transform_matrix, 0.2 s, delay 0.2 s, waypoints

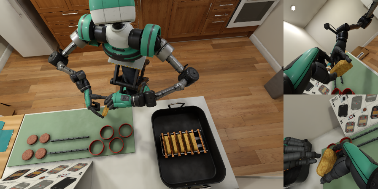R 482 67 175, -9 87 -49, 98 -1 -20, 66, tips 14 -8 124, 15 101 125, 6 45 64, -10 42 57, -22 42 51. L 476 104 213, 28 -60 -75, -12 76 -64, 21, tips 15 -21 124, 15 -72 126, 6 -43 74, -10 -40 66, -21 -39 59. Base. Camera 721 369 846, -48 -17 -86, -30 95 -2
right matrix: 0.177 0.980 -0.090 0.482 0.501 -0.011 0.865 0.067 0.847 -0.198 -0.493 0.175; gripper: 0.066; thumb: 0.014 -0.008 0.124; index: 0.015 0.101 0.125; middle: 0.006 0.045 0.064; ring: -0.010 0.042 0.057; little: -0.022 0.042 0.051
left matrix: -0.952 -0.121 0.282 0.476 -0.272 0.755 -0.596 0.104 -0.141 -0.644 -0.752 0.213; gripper: 0.021; thumb: 0.015 -0.021 0.124; index: 0.015 -0.072 0.126; middle: 0.006 -0.043 0.074; ring: -0.010 -0.040 0.066; little: -0.021 -0.039 0.059
base: 0.000 0.000 0.000

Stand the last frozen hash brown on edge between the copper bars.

right matrix: 0.177 0.980 -0.089 0.483 0.501 -0.011 0.866 0.067 0.848 -0.198 -0.493 0.176; gripper: 0.052; thumb: 0.015 0.002 0.126; index: 0.015 0.092 0.126; middle: 0.006 0.045 0.063; ring: -0.010 0.043 0.057; little: -0.021 0.041 0.052
left matrix: -0.951 -0.117 0.286 0.483 -0.273 0.752 -0.599 0.089 -0.146 -0.648 -0.747 0.195; gripper: 0.022; middle: 0.006 -0.044 0.074; little: -0.022 -0.040 0.057
base: 0.000 0.000 -0.001
